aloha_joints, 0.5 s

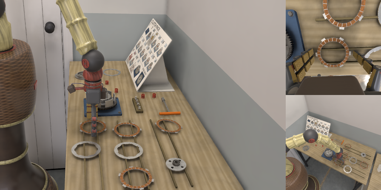R joints 39 33 35 80 0 32 -45, 496 -379 833, -1 1 -100, 10 -100 -1, 126. Torso joints 279. Base. Camera 556 -1539 1544, 10 89 -44, 99 -8 6
[0.686, 0.580, 0.605, 1.401, 0.008, 0.560, -0.790, 0.95, 0.279, 0.000, 0.000, 0.000]

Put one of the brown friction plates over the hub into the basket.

[0.686, 0.581, 0.605, 1.401, 0.008, 0.560, -0.790, 0.84, 0.279, 0.000, 0.000, 0.000]
